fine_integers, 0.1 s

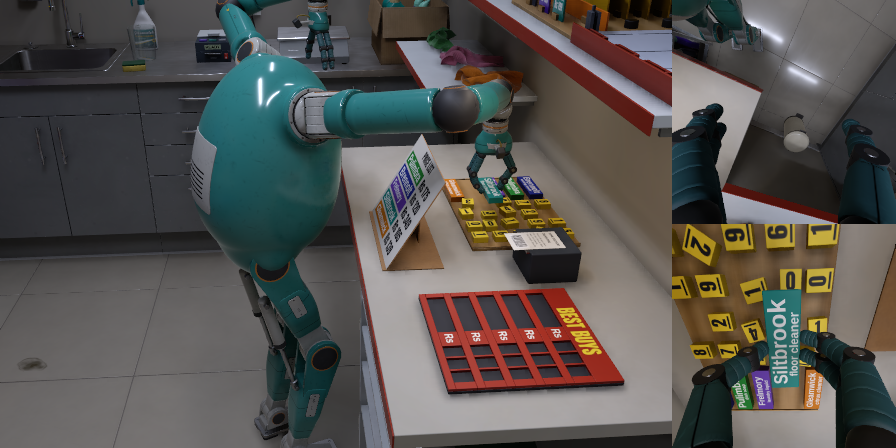R 431 -334 96, 3 1 -100, -94 35 -2, 32, tips 0 -25 145, 12 24 146, -12 24 146. L 268 365 272, -1 0 -100, -3 100 0, 126, tips 0 75 145, 12 -74 147, -12 -74 147. Base. Camera -587 -1645 822, 37 81 -46, 91 -42 -1
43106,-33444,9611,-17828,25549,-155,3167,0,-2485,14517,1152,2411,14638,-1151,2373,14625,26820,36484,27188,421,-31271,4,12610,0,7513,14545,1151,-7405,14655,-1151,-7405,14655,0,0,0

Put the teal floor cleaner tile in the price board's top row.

40984,-39282,10912,-17771,25466,-266,1675,0,-1695,14282,1152,1760,14475,-1151,1720,14471,26817,36487,27197,446,-31285,-21,12610,0,7514,14545,1152,-7405,14655,-1152,-7405,14655,-2,0,0
